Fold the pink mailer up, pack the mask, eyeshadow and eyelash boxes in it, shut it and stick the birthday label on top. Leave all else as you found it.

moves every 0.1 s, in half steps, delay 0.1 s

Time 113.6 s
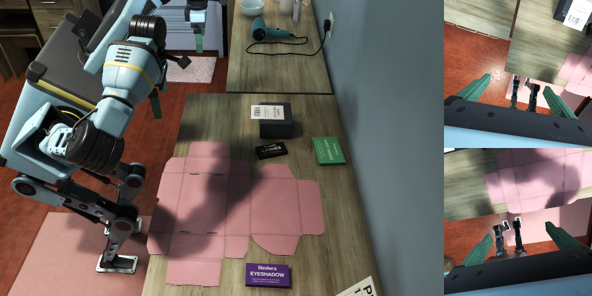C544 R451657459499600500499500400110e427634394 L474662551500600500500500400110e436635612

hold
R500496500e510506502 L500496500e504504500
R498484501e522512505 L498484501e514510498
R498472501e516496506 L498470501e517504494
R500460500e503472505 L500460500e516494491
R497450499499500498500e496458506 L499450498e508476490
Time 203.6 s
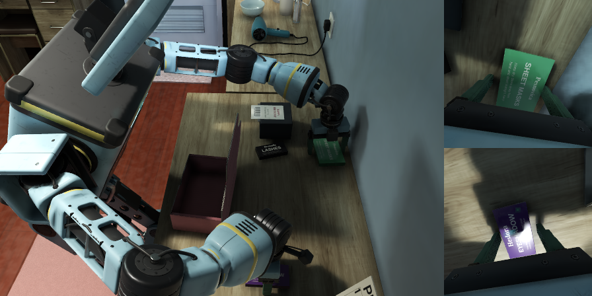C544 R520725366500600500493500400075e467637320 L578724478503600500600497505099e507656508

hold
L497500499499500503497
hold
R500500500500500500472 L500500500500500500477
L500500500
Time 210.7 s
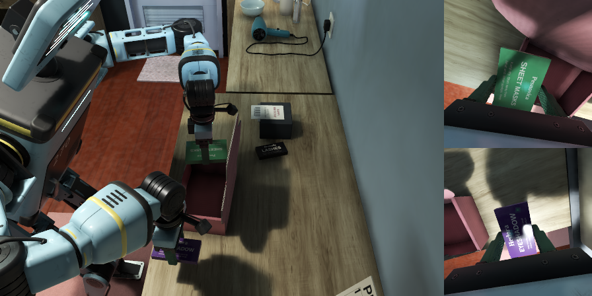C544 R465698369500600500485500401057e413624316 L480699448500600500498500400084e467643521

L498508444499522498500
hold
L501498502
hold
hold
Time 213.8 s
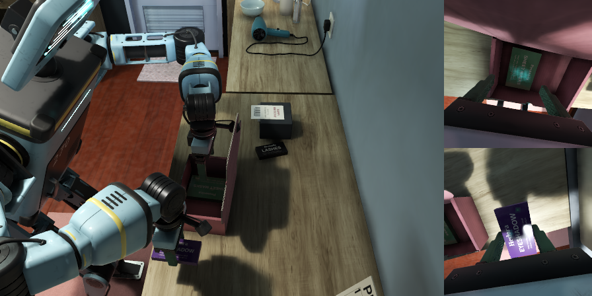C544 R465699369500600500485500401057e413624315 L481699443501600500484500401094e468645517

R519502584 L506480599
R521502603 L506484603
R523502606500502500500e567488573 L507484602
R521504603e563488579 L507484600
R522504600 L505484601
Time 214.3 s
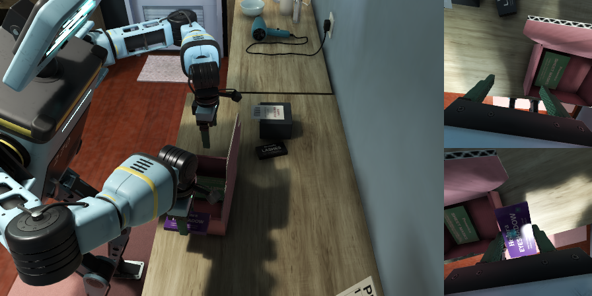C544 R471700395500600499484499401057e430622333 L483693472500600499484499401094e459641546

R524502604 L505484601
R524504604 L504486595
R521504603 L503490558
R521502603e536506592
R522502600e530506594 L500500500e500494500
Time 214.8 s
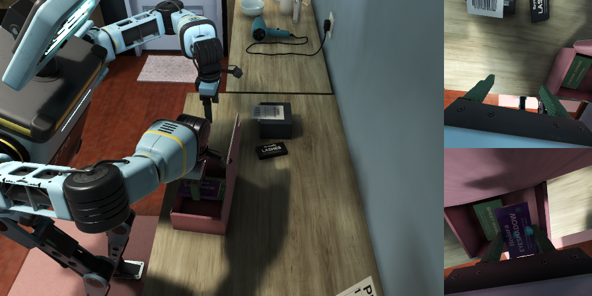C544 R477701424500600499484499401057e443624358 L484690491500600499484499401094e449641560

R521502594e523510588
R512502559
R503502521
hold
hold
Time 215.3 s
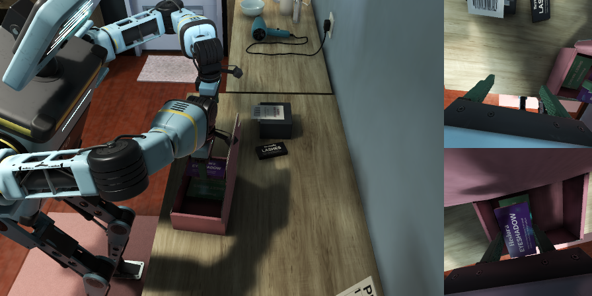C544 R480701437500600500484500401057e447626370 L484690491500600500484500401094e449640560

R501500497500502500500
R500500500
L501500502
hold
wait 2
R508534498500498500500
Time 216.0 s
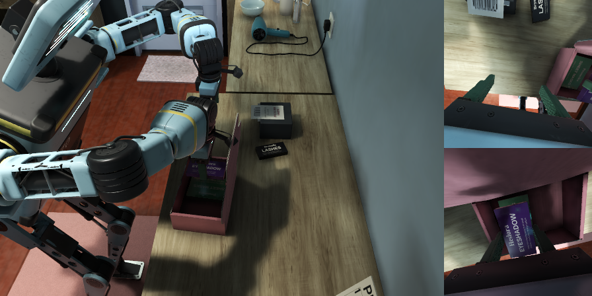C544 R480701437500600500483500401057e447626370 L484690491500600500484500401094e449640560

R515568495
R512578497
R504566500
R501552502
R500536500
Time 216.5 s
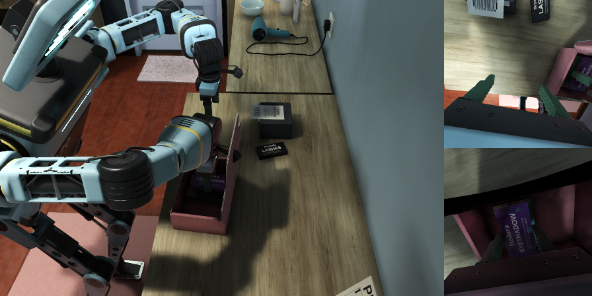C544 R482717436500600500484500401057e448636372 L484690491500600500484500401094e449640560

R500520500
R500506500500500500510
hold
hold
hold
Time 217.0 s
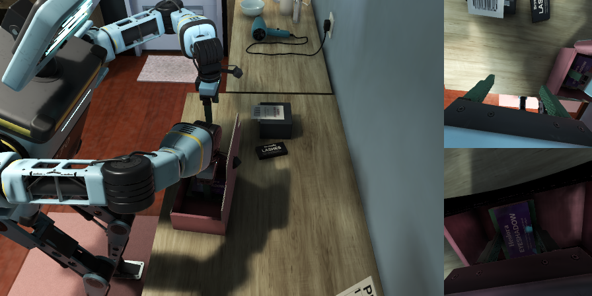C544 R482721436500600500484500401067e449638372 L484690491500600500484500401094e449640560

L500500500
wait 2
R500456500e496466495 L539510489500492500496
R499412498 L577520480500482500492
R499402489 L592526475500478500500
R494420477500502500500 L590528476500478500488
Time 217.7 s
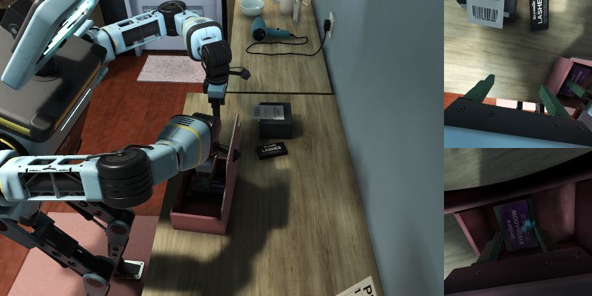C544 R482709436500600500484500401067e447629370 L494693489500600500492500400094e455641552

R487440449500506500500 L592526475500478500500
R481468421501510502500 L591526473500478500487
R480484404501512502500e469478413 L591526473499480498500
R480488399500510500500 L592524475501480497496
R479486406498510501500 L585524479501480497500
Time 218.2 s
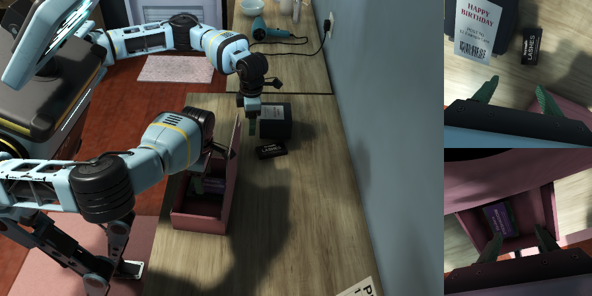C544 R478697417500600500477500403067e440621350 L519700482499600500512500401074e464645532

R480488414498510501500 L579520479499480498500
R481490412500510500500 L557516485499486498500
R481488405500510500500e449492429 L525508493
R479486402501510502500e444492431 L505502497
R476486401501512502500
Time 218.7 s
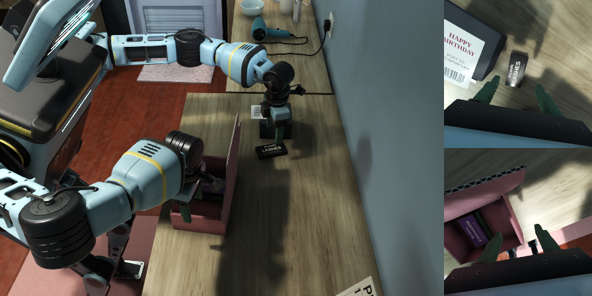C544 R472694392500600500468500405067e426619329 L533704478500600500524500403074e467646518

R478488400498512501500 L500500500
R480488399498510501500
R484492428500508500500
R492496468
hold
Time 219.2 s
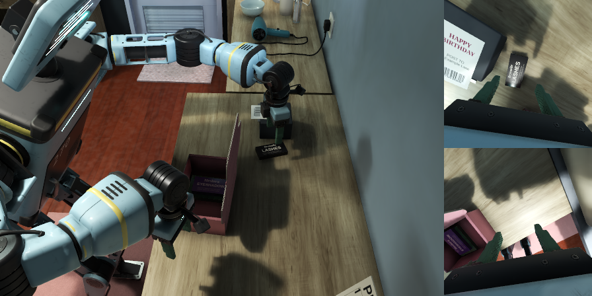C544 R467691368500600501459501409067e412622316 L533704478500600500524500403074e467646518

R501500502
hold
L498524501
L498562505500498500500
L497580508
